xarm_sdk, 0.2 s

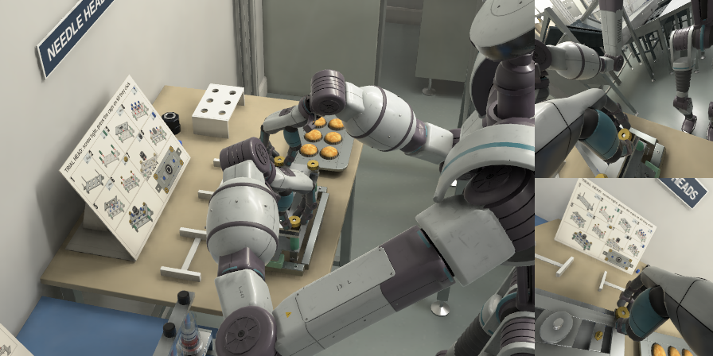R 576 -243 137, 1 0 -100, 99 -13 1, 20, tips 21 39 153, 34 79 155, 9 79 154. L 469 -36 136, 1 -1 -100, 53 85 0, 19, tips 23 -37 153, 34 -78 155, 9 -77 155. Base. Camera 41 1201 1349, 28 -72 -64, -94 -35 -3
right.set_servo_cartesian([575.6, -243.5, 137.1, 179.6, -0.3, 82.4])
right.set_gripper_position(142)
right.move_thumb(21.2, 38.7, 152.9)
right.move_index(34.3, 79.4, 155.0)
right.move_middle(9.0, 78.6, 153.5)
left.set_servo_cartesian([469.2, -36.3, 136.0, -180.0, 0.6, 147.8])
left.set_gripper_position(138)
left.move_thumb(23.1, -37.5, 153.4)
left.move_index(33.8, -77.7, 154.5)
left.move_middle(8.6, -76.8, 154.5)
base.move(0.0, 0.0, 0.0)

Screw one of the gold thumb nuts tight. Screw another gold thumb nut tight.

right.set_servo_cartesian([576.4, -244.9, 139.1, 179.4, 0.4, 91.4])
right.set_gripper_position(150)
right.move_thumb(21.3, 38.0, 152.9)
right.move_index(34.2, 80.5, 155.0)
right.move_middle(9.1, 79.6, 153.5)
left.set_servo_cartesian([468.8, -36.6, 137.4, -180.0, 0.1, 156.6])
left.set_gripper_position(141)
left.move_thumb(23.0, -36.7, 153.4)
left.move_index(33.4, -78.2, 154.6)
left.move_middle(8.1, -77.4, 154.6)
base.move(0.0, -0.2, 0.0)
